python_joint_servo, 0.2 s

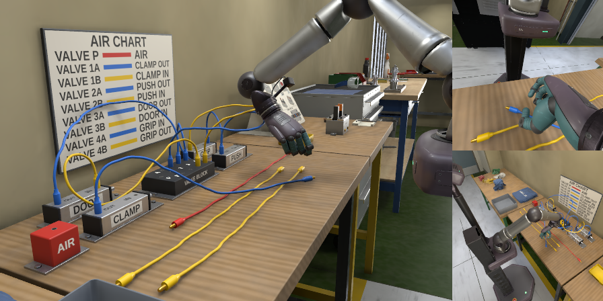R joints 26 54 30 82 -20 91 -127, 447 -83 85, -19 -37 -91, -82 57 -6, 14, tips 17 26 106, 18 68 108, 6 43 74, -10 40 66, -21 39 59. Torso joints 719. Base. Camera 126 967 366, 45 -86 -24, -89 -46 -2
arm.servo_j([0.450, 0.947, 0.525, 1.426, -0.342, 1.595, -2.216])
arm.gripper.move(0.014)
arm.move_thumb(0.017, 0.026, 0.106)
arm.move_index(0.018, 0.068, 0.108)
arm.move_middle(0.006, 0.043, 0.074)
arm.move_ring(-0.010, 0.040, 0.066)
arm.move_little(-0.021, 0.039, 0.059)
torso.move(0.719)
base.move(0.000, 0.000, 0.000)

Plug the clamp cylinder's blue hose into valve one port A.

arm.servo_j([0.403, 1.062, 0.479, 1.345, -0.404, 1.639, -2.234])
arm.move_thumb(0.017, 0.026, 0.107)
arm.move_index(0.017, 0.068, 0.108)
arm.move_ring(-0.010, 0.040, 0.065)
